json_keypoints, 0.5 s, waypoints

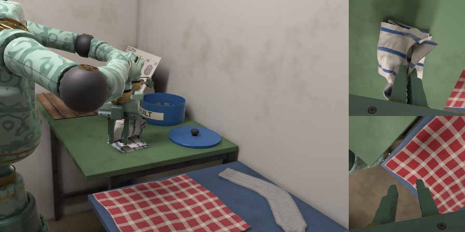R 328 -293 137, 0 0 -100, 87 -49 0, 30. L 456 -63 103, -1 0 -100, 4 -100 0, 4. Base. Camera 3 -1179 537, 47 82 -32, 88 -48 7
{"right": {"points": [328.0, -293.4, 257.2, 305.8, -280.8, 137.3, 349.7, -305.7, 137.2]}, "left": {"points": [456.8, -63.5, 222.7, 456.4, -74.9, 102.7, 455.6, -51.3, 102.8]}, "base": [0.0, 0.0, 0.000]}

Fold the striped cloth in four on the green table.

{"right": {"points": [328.1, -293.1, 257.0, 305.9, -280.7, 137.1, 349.8, -305.5, 137.0]}, "left": {"points": [455.2, -82.2, 159.4, 455.4, -92.2, 39.4, 454.7, -72.2, 39.4]}}
